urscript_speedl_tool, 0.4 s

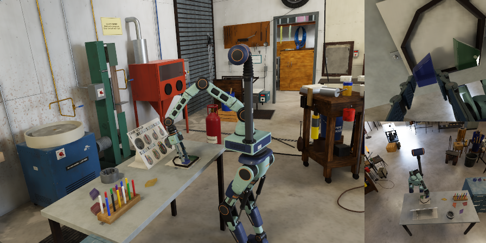R -50 784 1795, 31 93 -18, 51 -1 86, 45. Base. Camera 850, -2 28 96, 100 8 0

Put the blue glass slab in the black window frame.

speedl(in_tool([0.009, 0.000, 0.016, 0.00, 0.00, 0.00]), a=5)
rq_move(191)
set_base([0.000, 0.000, 0.000])
